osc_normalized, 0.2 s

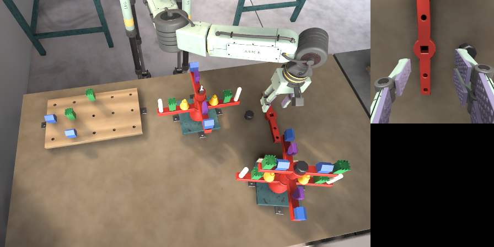R 744 334 93, -1 0 -100, -6 -100 0, 54. Camera 1126 -23 776, -45 8 -89, 13 99 2

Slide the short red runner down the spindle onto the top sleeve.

[0.009, 0.075, -0.182, -0.011, -0.003, -0.008, 0.10]
